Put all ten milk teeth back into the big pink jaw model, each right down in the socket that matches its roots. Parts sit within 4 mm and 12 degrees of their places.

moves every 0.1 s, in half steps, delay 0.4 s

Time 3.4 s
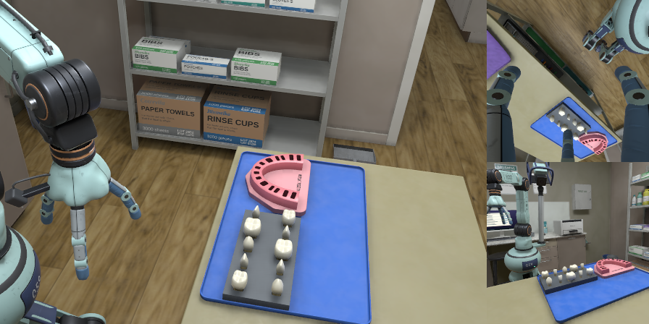C535 R447640400499600500486500599142t500418647i571541647m429541647e382566455

hold
B502502500
B508507500
B517515500
B525522500
B531527500
B535530500
B537533499
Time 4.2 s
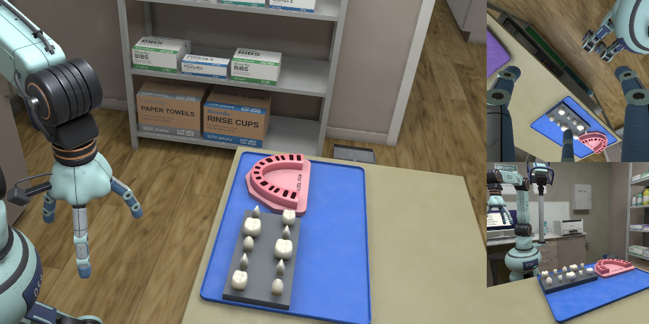C535 R448640401500600501486499599142t500418647i571541647m429541647e383566457

B537533499
B536532500
B532528500
B527523500
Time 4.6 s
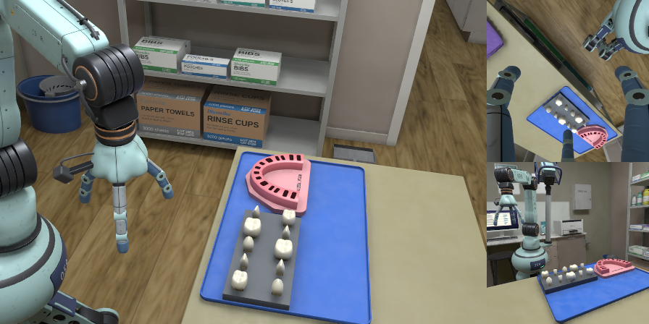C535 R461640416499600500486499599142t500418647i571541647m429541647e394566469

B520517500
B512510500
hold
hold
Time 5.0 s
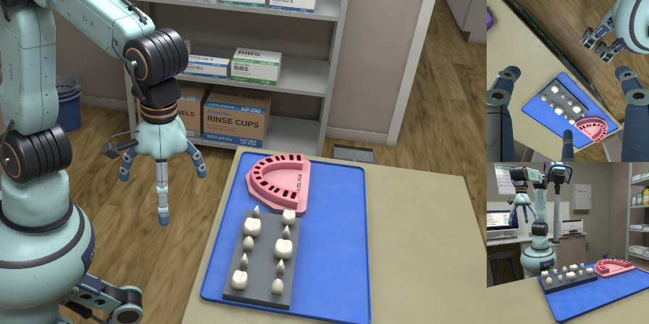C535 R474640431499600500487500599142t500418647i571541647m429541647e407566485

R508512502t500502500i498499500m502499500 B500500500
R528528511t500512500i490494500m510494500
R553548524i490494500m510494500
R565562527t500510499i491495499m509495499
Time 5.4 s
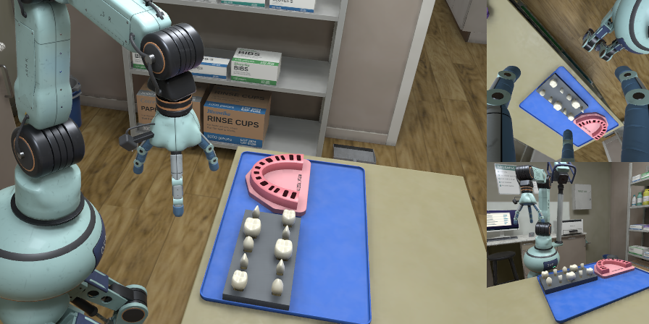C535 R478640435499600500487500599142t500418647i571541647m429541647e413566491

R569574527t500507499i491495499m509495499
R568580529t500506500i490495500m510495500
R570586530t500505500i489494500m511494500
R566588528499502497500t500506500i489494500m511494500
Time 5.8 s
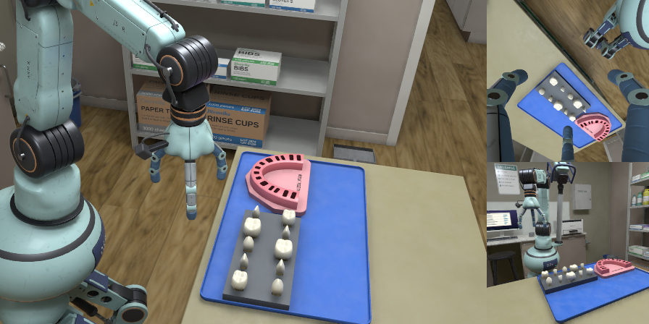C535 R486647439499600500486500599125t500429647i561535647m439535647e416566488

R559590525t500507500i490494500m510494500
R554596522t500508500i490494500m510494500
R545598518t500509500i490494500m510494500
R533592514t500509500i490494500m510494500
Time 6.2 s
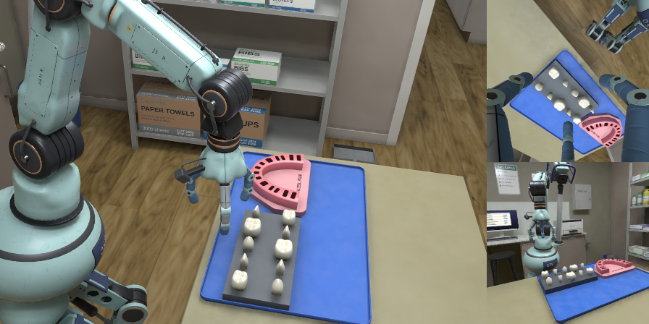C535 R500665445499600500487500599102t500437646i549529647m451529647e428569482

R518576509t500509500i490494500m510494500
R507552504t500512500i490494500m510494500
R502524501t500512500i491495500m509495500
Rt500512500i496497500m504497500
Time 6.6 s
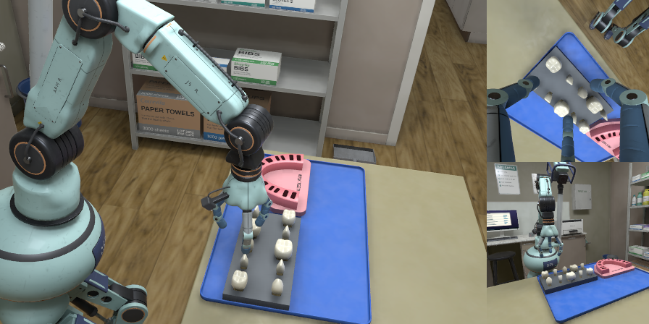C535 R511685449499600500487500599077t500447646i537522647m463522647e442575478

R500500500t500512500i497498500m503498500
Rt500503499i495497498m506497498
Rt500513495i480489491m520489491
R500502500t500504500i496498500m504498500
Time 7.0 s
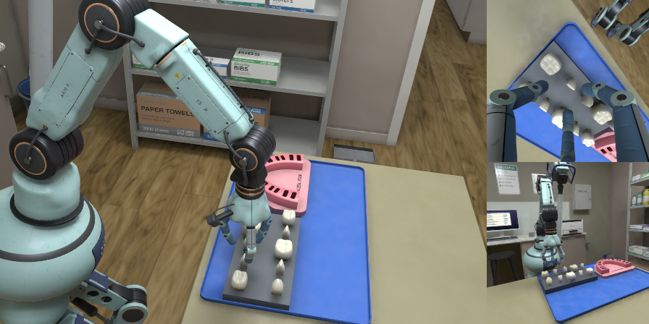C535 R513695450500600500487500599050t500461647i526515647m474515647e449579476

R498512504500498500500t500501501i500500502m500500502
R497524505500496500500t500499502i503502504m497502504
R499532506501494498500t500502501i499499502m501499502
R499536506t500503501i497498501m503498501
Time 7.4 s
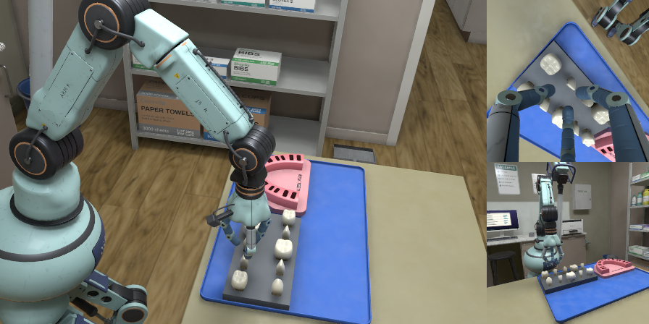C535 R513695450500600500487500599024t500474644i515509642m486509642e449579476

R498538504500498500500t500504500i496498500m504498500
R499538502t500505500i495497500m505497500
R500532500t500505500i495497500m505497500
R500522500t500504500i495497500m504497500
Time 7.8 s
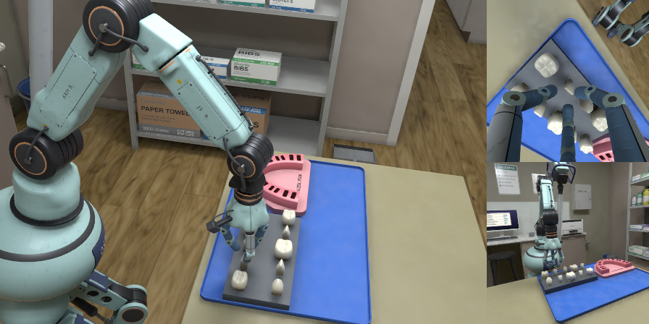C535 R512700451500600500484500599027t500474646i517510647m483510647e451580476

R500512500t500505500i499500500m501500500
Rt500505500
Rt500505500
Rt500501499i497498498m504498498
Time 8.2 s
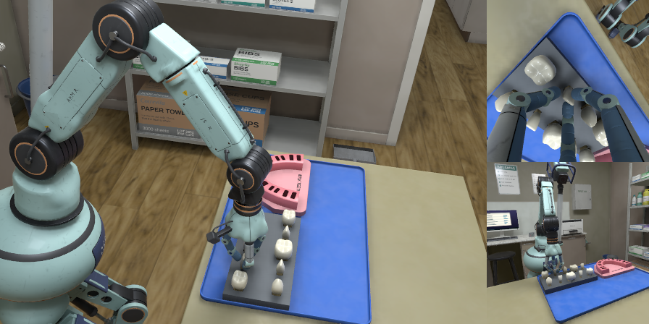C535 R512707452500600500484500599016t500480646i512507647m488507647e455583474

Rt500503498i492495496m508495496
Rt500506496i488493494m512493494
Rt500508496
Rm512495494
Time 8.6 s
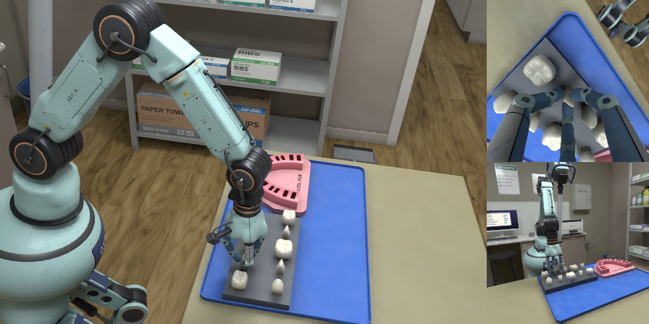C535 R512707452500600500484500599013t500484647i512507646m488507647e455583474

R500502500i489495495
R500494500
R501482498
R501472498
R499466502
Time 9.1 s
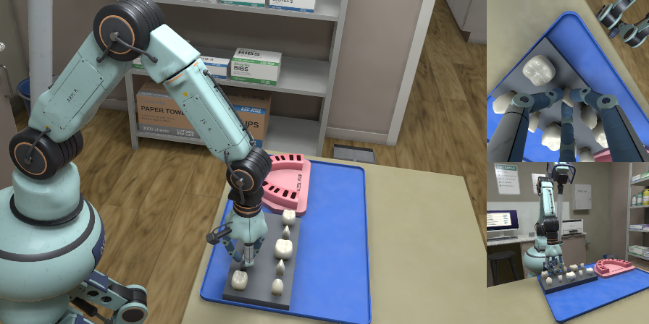C535 R512708452500600500484500599011t500484646i511506646m488505646e455583474

R501456507500504500500
R502448519500510500500
R506448546500514500500
R511454572502516501500
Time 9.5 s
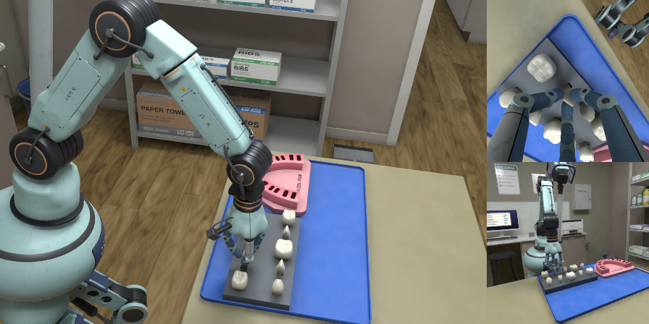C535 R512704452500600500484500599011t500484646i511506646m488505646e453582475

R514464594502518501500
R516474604500518500500
R517480609500518500500
R517486609502518501500
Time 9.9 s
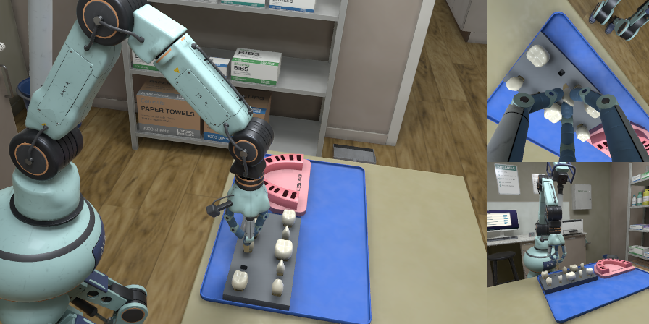C535 R513693459500600500491500600011t500484646i511506646m488505646e447578478

R516490608502518501500
R516494608502518501500
R517496611503518499500
R517498611503518499500i488495494m512496495
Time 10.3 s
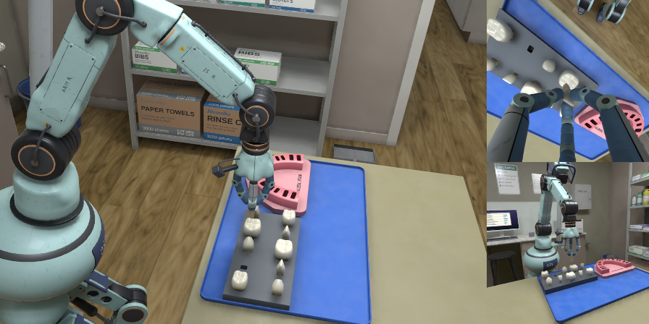C535 R516687481500600499505501600011t500484646i511506646m488505646e444576485

R515500610502518501500
R517500609502518501500
R517504609503518499500
R516508608503518499500
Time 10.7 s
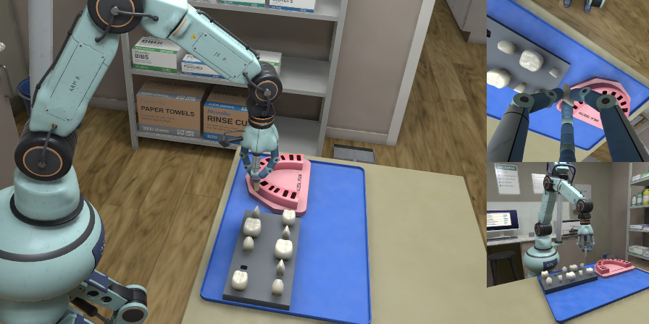C535 R520686505500600499519501598011t500484646i511506646m488506646e446577492

R515514601502518501500
R512520588502516501500
R510524561503514499500
R505522531503510499500
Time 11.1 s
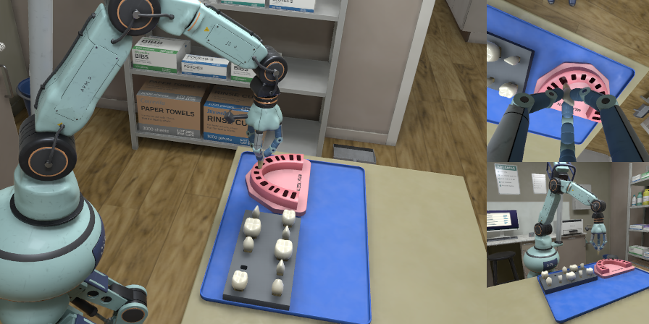C535 R523686529500600500532501595011t500484646i511506646m489506647e451581500

R501514512
R501506503500502500500i487496493m512495494
hold
hold
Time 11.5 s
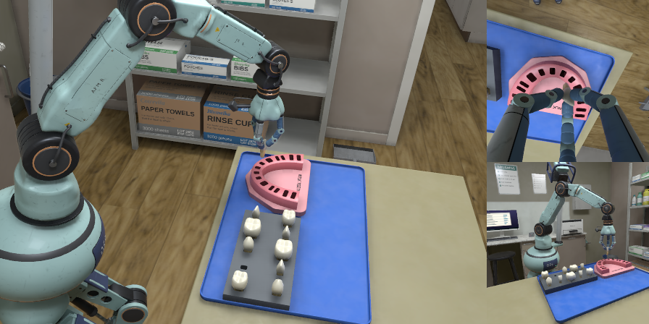C535 R525691545499600500542500591011t500484646i511506646m489506647e457587509

R500510500507500499500
R502520501513500500500
R503524499513502500500
R503526499509502500500
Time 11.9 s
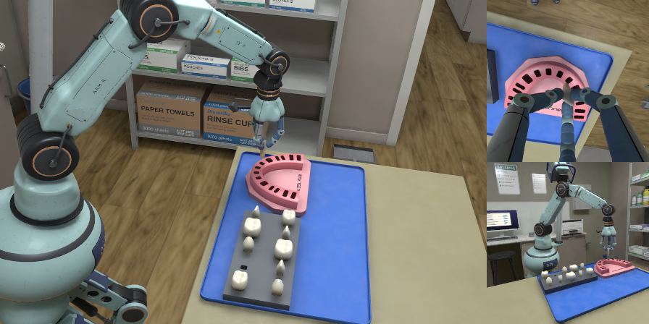C535 R525692546499600500544500590011t500484646i511506646m489506647e458588510

R502522501504500500500
R502518501
R500514500
R500512500
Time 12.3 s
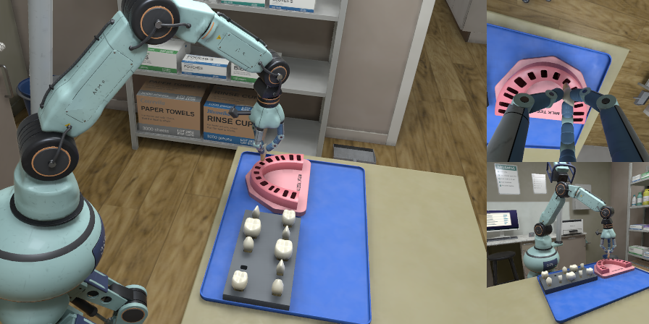C535 R526696546500600508545493589011t500484646i511506646m489506647e459589508

hold
hold
hold
R500514500t500510495i482493489m518493489
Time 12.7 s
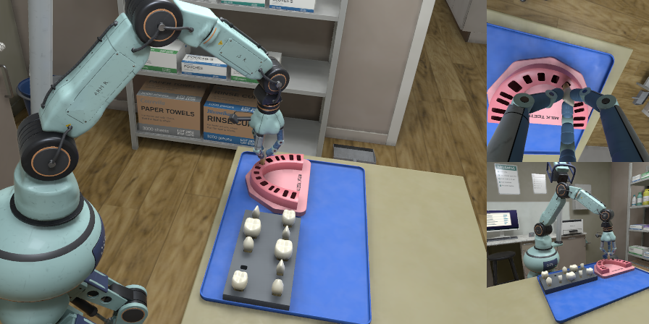C535 R526700546500600509544492589011t500484646i511506646m489506647e460590509

R500524500t500513494i479491487m522491487
R498528499
R498528499t500513494i478491487m522491487
R500528500
R500528500i479491487
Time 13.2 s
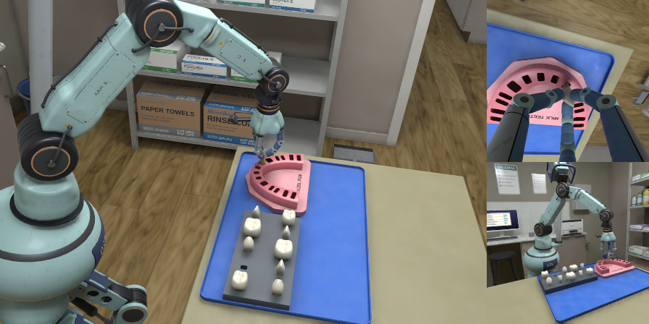C535 R526701547500600509544492589011t500485645i511506646m489506646e461591509

R500528500t500513493i480489487m520489487
hold
hold
hold
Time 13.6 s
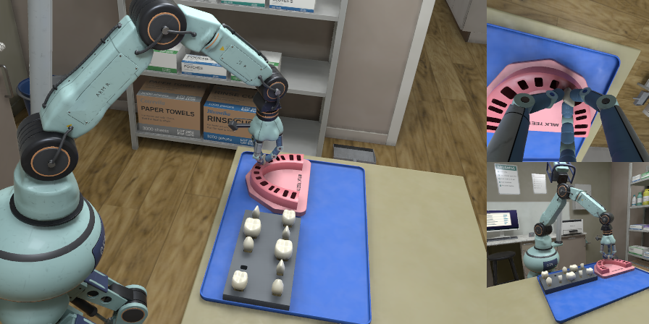C535 R526705546500600509544492589010t500485645i510506646m489506646e462592510

R500514500t500507497i490494495m511495495
R500504500t500500501i499500500m501500500
R500502500t500498500i502501500m498501500
R500500500t500496500i503502500m497502500
R500486500t500489500i510506500m489507500
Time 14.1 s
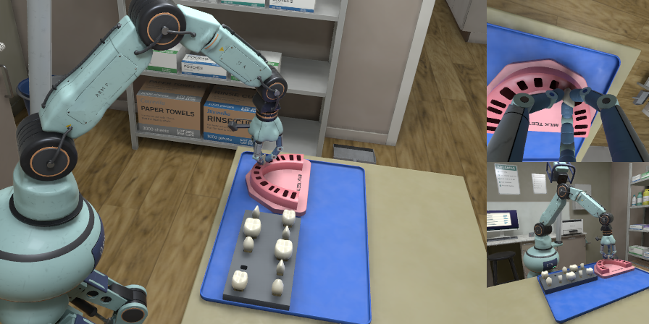C535 R526705546500600510544491589010t500485645i511506645m489505646e462592510

R501470498t500488501i513508501m487508500
R502458492t500493501i509506501m491506501
R503458481497498501500
R508464453m500501500
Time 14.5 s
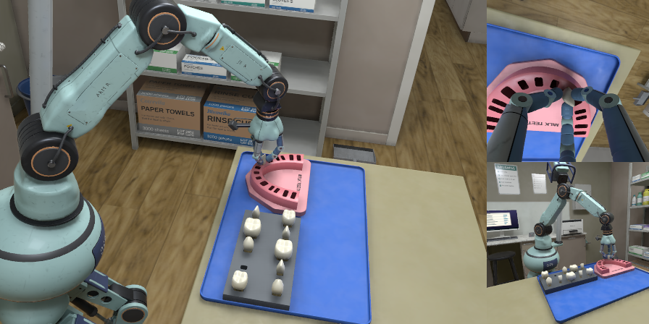C535 R526705546500600509544492589017t500482646i513507645m486507646e462592510

R512472426497498501500
R514480404496498498500
R517488394496498498500
R517494393496498500500
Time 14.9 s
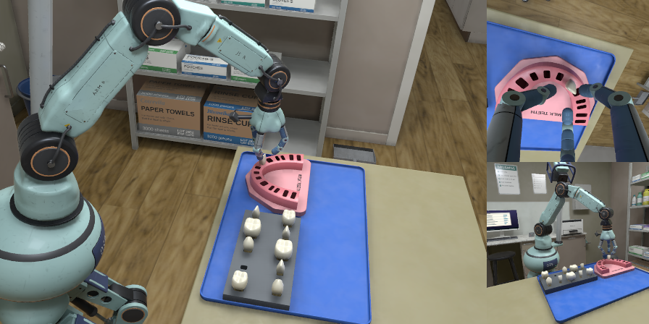C535 R526696543499600508544493590039t500472647i524514646m476514647e459589508

R516498390496498500500
R516500392496498500500
R517504393496498500500
R518506391494498499500
